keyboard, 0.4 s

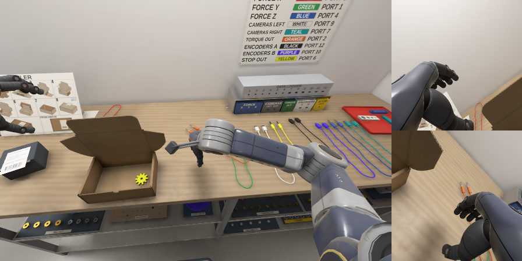R 4 456 340, 0 100 0, -25 0 97, 60, tips 15 9 124, 21 84 125, 4 85 125, -12 85 122, -28 87 109. L -395 224 302, 6 76 64, -7 65 -76, 80, tips 15 1 124, 21 -94 126, 4 -94 125, -13 -94 122, -27 -94 107. Base. Head -5 44. Camera 1470, 0 70 72, 100 0 0

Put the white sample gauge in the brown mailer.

R> d98 r4 w63 e4
